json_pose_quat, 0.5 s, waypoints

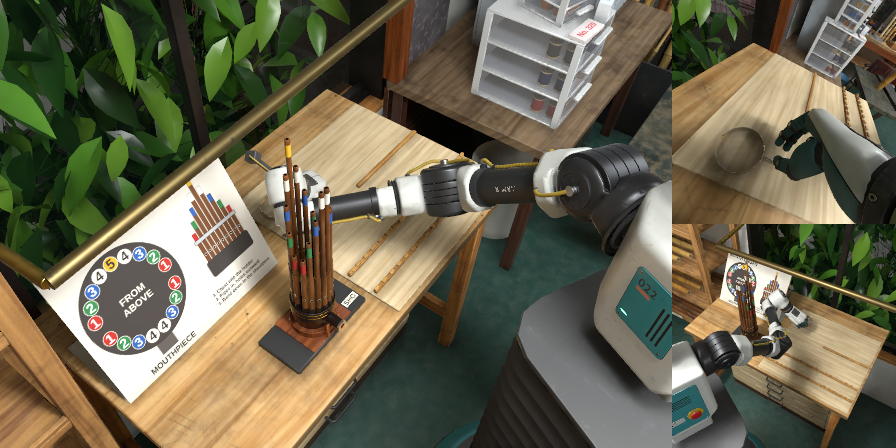R 282 -699 64, 11 -23 -97, -90 -44 0, 13, tips 14 33 124, 23 61 126, 6 61 126, -10 40 66, -22 40 59. Base. Camera 629 216 1136, -28 -58 -76, -90 43 0
{"arm": {"position": [0.282, -0.699, 0.064], "rotation": [0.068, 0.840, -0.526, 0.110], "gripper": 0.013, "thumb": [0.014, 0.033, 0.124], "index": [0.023, 0.061, 0.126], "middle": [0.006, 0.061, 0.126], "ring": [-0.010, 0.040, 0.066], "little": [-0.022, 0.040, 0.059]}, "base": [0.000, 0.000, 0.000]}

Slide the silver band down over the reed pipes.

{"arm": {"position": [0.293, -0.699, 0.033], "gripper": 0.018, "thumb": [0.015, 0.031, 0.124], "index": [0.023, 0.064, 0.126], "middle": [0.007, 0.064, 0.126], "ring": [-0.010, 0.040, 0.065], "little": [-0.021, 0.039, 0.059]}}
